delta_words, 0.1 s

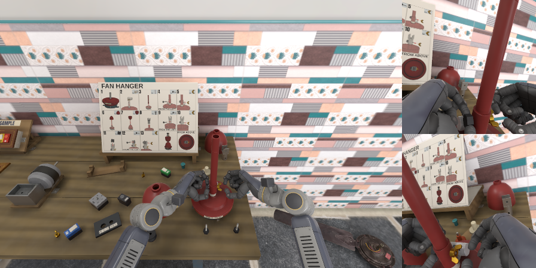R 79 531 407, -82 57 5, -1 -11 99, 6, tips 17 32 107, 18 62 108, 6 44 72, -10 40 64, -22 40 56. L 29 530 410, 81 55 20, 0 34 -94, 5, tips 16 -33 107, 18 -60 108, 6 -45 63, -10 -43 56, -22 -41 51. Base. Head 0 36. Camera 1378, 0 59 81, 100 0 0

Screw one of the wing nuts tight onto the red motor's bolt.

R up 1 away 2 tipaway 17 ccw 2 open 1t500500500i500500500m500500502r500500501l500500502 L left 1 down 1 near 2 tipnear 10 close 5t500485493i504517489m500500500r500500500l500500500
